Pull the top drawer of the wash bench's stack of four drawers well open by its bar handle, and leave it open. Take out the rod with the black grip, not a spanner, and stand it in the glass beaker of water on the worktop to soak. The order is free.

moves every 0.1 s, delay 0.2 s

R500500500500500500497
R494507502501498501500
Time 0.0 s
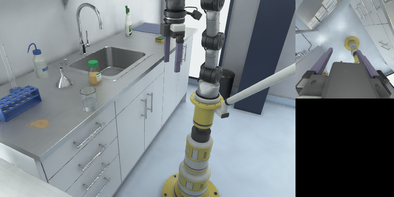C532 R520576428500600500469500595080e563530485

R486517504504496503492
R476528506506493505500
R468537508508491506494
R464541509509489507500
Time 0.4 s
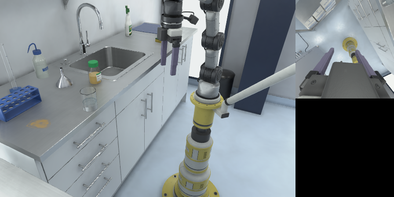C532 R516581429497600504465496594071e562531484

R463542509509489508494
R463542510509489509500
R463542509509489508495
R463542509509489508500
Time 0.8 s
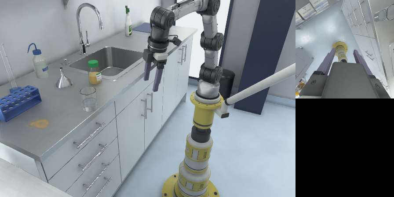C532 R500599433485598515452479585059e557533480

R463542509509489508494
R463541509509489508500
R463541509509489508495
R463541508509489508500
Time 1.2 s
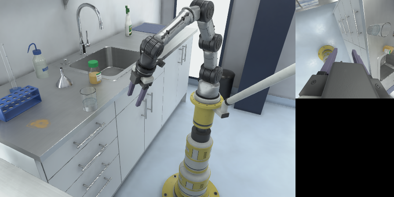C532 R482619437468591525441460570048e549540473

R463541508509489508492
R463541508509489508500
R463541509509489508497
R463540509508490508500
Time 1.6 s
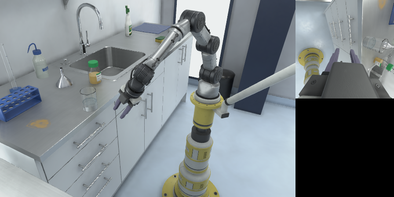C532 R467635440455584530437446556035e542547468

R463540509507491507500
R462540512506493506500
R463539514505494505500
R467536515503496504500
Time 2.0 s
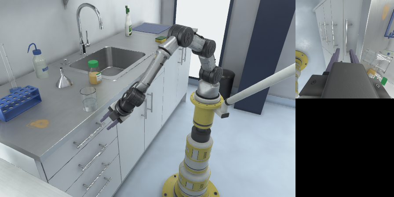C532 R451653444443575533436434539032e531559462

R471530514501498502500
R477524511501499501500
R483518508
R487514507500499501500
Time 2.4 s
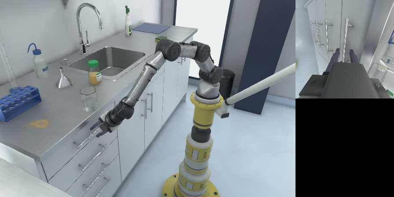C532 R437668450438571533437430533032e520572461

R488512506
R492509505
R496503502
hold
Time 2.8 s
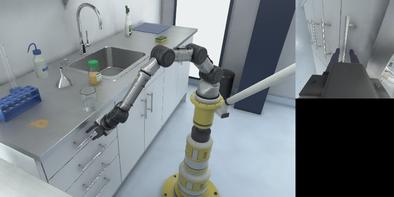C532 R432675453437571532437429532032e515579462

R500500500500500500468
hold
hold
hold
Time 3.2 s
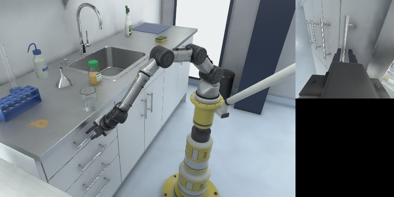C532 R431675453437571532437429532018e514580462

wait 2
R501498500
R509498495
R520498489
R534498481
R545498475
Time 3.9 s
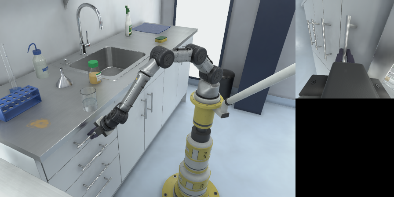C532 R432676453437571532437429532012e515580462

R547498474499500498500
R544499476498500497500
R544499475497500495500
R544499475496500493500
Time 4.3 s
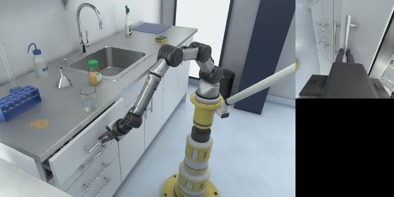C532 R448676445437571532437430532012e523576456

R544500475495500492500
R544500475495500491500
R544500474494500491500
R544500474494500491500
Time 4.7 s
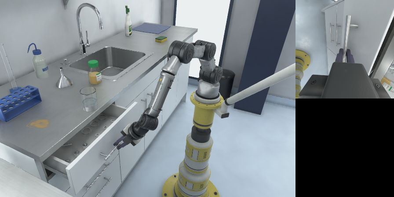C532 R467676435444578529431437535012e533570452

R544501474494500491500
R545501474494500491500
R545501474494500491500
R545501473494500491500
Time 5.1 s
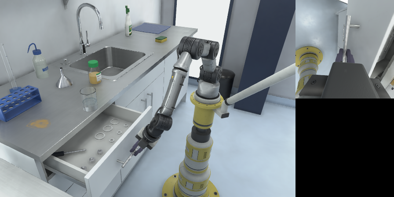C532 R487676425456586524423450539012e541566449

R544501474494500490500
R544501473493500490500
R544501473493500491500
R544502473494500491500
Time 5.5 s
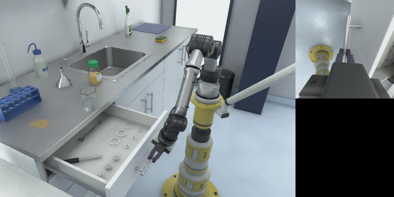C532 R506676415468593518417463542012e548563446

R542502474494500491500
R537501476494500492500
R529501481495500494500
R519501486496500496500
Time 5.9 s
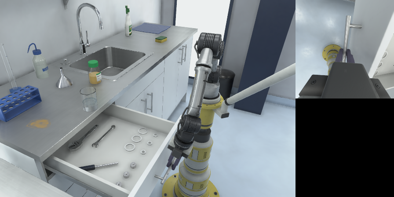C532 R525676405481598511413478544012e555561444

R509501492
hold
hold
R500500500500500500500
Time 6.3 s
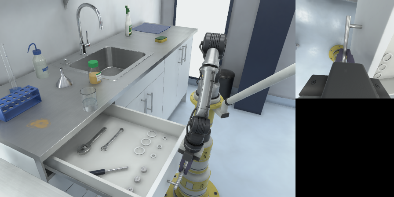C532 R535676400487599507412485545012e559561443

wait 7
R500500500500500500520
hold
hold
hold
hold
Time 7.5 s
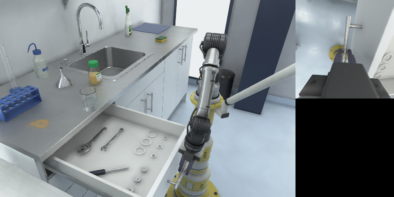C532 R535676400487599507412486545025e559561443

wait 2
R500489499499500500500
R499475498499501500500
R499461498499503500500
R497453500498507500500
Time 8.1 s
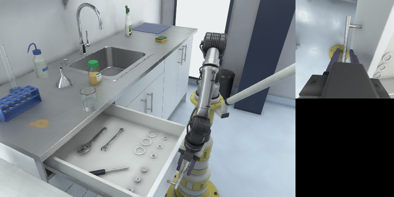C532 R535674400487599507412486545032e559560444

R490451502497511500500
R482454502497514500500
R468468503497515501500
R455484503496514501500
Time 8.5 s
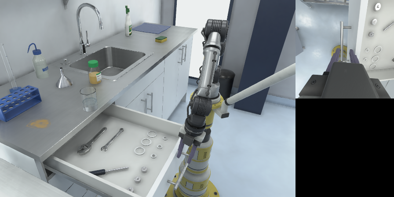C532 R533655400488599504417487554032e560550453

R448496502496513501500
R447503502497512501500
R447506502497511501500
R447507502497511501500
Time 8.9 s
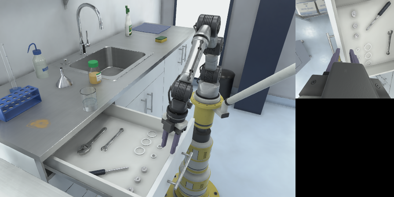C532 R515646401488599501430490571032e553549456

R447507502497511501500
R448507501497511501500
R447506501497511502500
R447507502497511502503
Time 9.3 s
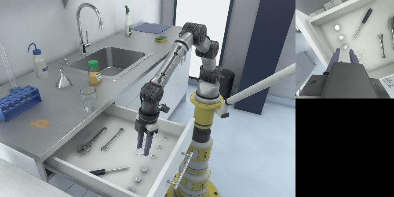C532 R492649401487599499444493582032e540556455

R447507502497511501500
R448509502497511501500
R450512501497512501500
R456516500497511501500
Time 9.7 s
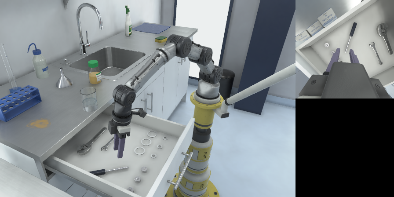C532 R469652402486599497458496591032e527567453

R472520500497509501500
R487520499498506501500
R496512498499503501500
R499504500
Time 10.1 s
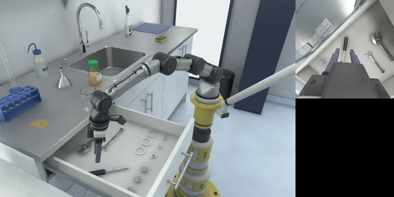C532 R451659402485599496474500596035e515584451

hold
R500500500
R500502500
R498512500
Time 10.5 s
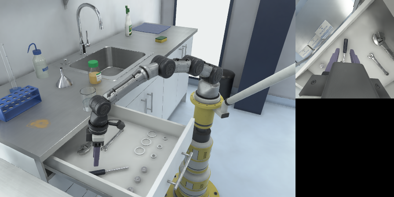C532 R450662402484599495476501597035e514585451

R497523500
R496528501501501501500
R496526501
R497523500
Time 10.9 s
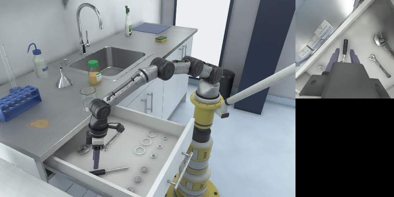C532 R449667402484599495476501597035e513589451

R496518499
R497516499
R497513499
R498508500
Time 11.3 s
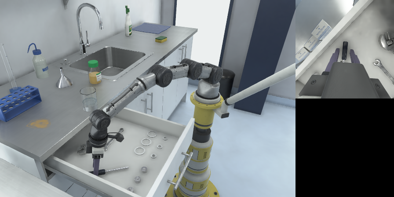C532 R448677402483598496477500597035e512595449

hold
hold
R500500500500500500465
hold
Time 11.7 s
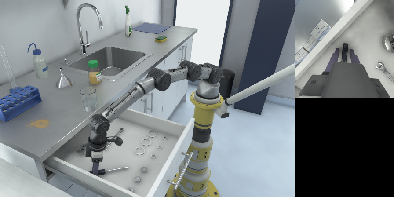C532 R447681401483598496477500597035e511598449

hold
hold
hold
hold
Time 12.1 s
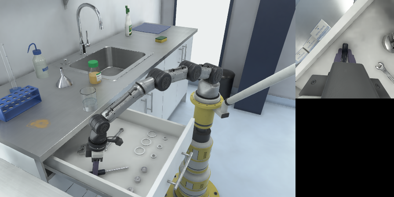C532 R447681402483598496477500597017e511598449

R502488504
R505475508500500501500
R507465514499501505500
R510462521499501509500
R511458526499502513500
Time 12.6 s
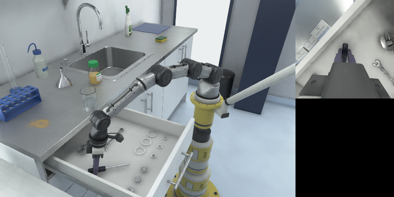C532 R448676403482598496477500597017e512592450

R512457528499502515500
R509455528498502515500
R503452526498502515500
R496450525499502515500
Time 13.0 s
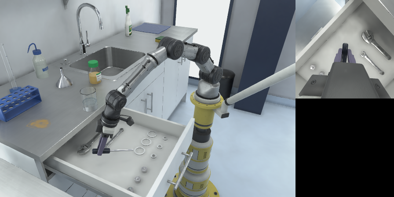C532 R452659414464593494479498598017e524566459

R492450523499503515500
R488450522498503514500
R486449521498502514500
R486449521499502514500
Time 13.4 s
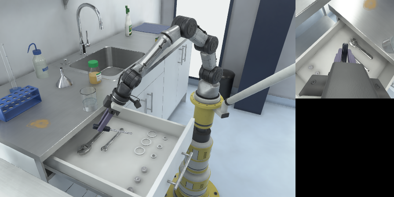C532 R451637425444582493483497598017e536551470

R485449521499502514500
R484450522498502515500
R484451524498502515500
R482453527498503516500
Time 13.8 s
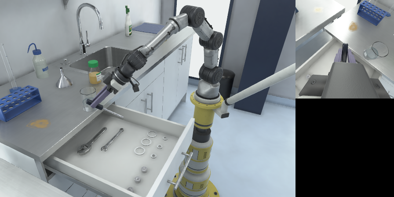C532 R445615434428568492486497599017e544544479

R479456529498503517500
R475463534498502517500
R472470537498502516500
R469481539498502515500e495517512
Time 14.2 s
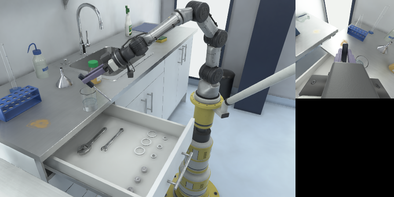C532 R437595445413549493491498600017e549541487

R468489538498502514500e491524510
R475495530499502511500e492525508
R483496521499501508500e495521506
R491498511500501504500
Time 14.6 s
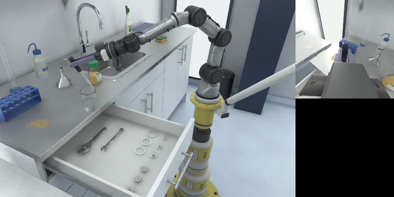C532 R423586462404528494493500600017e548548493

hold
hold
hold
R502510500
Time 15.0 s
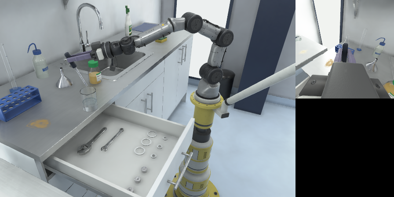C532 R418585467402521495495500600017e546554495

R504521500500500501500
R505528500
R505530500
R505531500
